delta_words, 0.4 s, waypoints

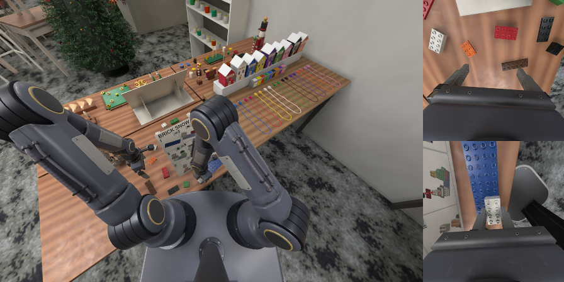R -50 789 250, 0 100 0, 70 0 -71, 30. L -358 722 283, 0 100 0, 39 0 -92, 110. Base. Head 0 58. Camera 834, 0 85 53, 100 0 0

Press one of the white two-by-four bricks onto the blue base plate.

R right 1 down 6 close 29 L right 0 tipaway 0 B500500500 E500499
